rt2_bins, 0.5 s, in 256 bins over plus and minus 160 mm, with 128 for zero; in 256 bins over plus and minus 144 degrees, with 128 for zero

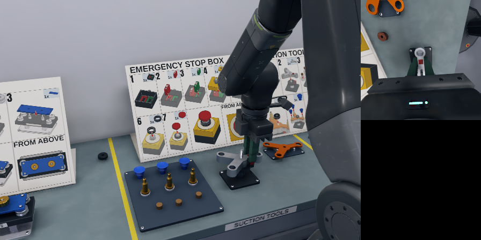R 411 -209 73, 0 0 -100, -92 40 0, 15. Base. Camera 8 401 548, 67 -59 -46, -67 -75 -1

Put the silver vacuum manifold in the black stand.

0 128 128 127 128 128 128 196 128 128 128
